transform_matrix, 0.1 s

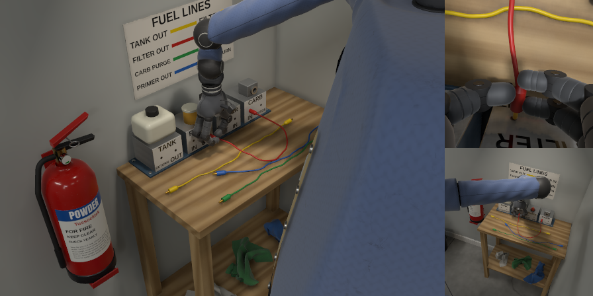R 619 -750 45, 1 -2 -100, 32 95 -1, 3, tips 0 -15 158, 15 7 161, -15 14 160. Base. Camera 64 424 919, 34 -75 -57, -92 -39 -4
matrix: -0.948 0.318 0.013 0.619 0.318 0.948 -0.016 -0.750 -0.017 -0.011 -1.000 0.045; gripper: 0.003; thumb: 0.000 -0.015 0.158; index: 0.015 0.007 0.161; middle: -0.015 0.014 0.160
base: 0.000 0.000 0.000

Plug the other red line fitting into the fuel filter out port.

matrix: -0.948 0.318 0.013 0.623 0.317 0.948 -0.017 -0.752 -0.017 -0.012 -1.000 0.045; gripper: 0.000; thumb: 0.000 -0.004 0.152; index: 0.015 -0.005 0.154; middle: -0.015 0.004 0.155
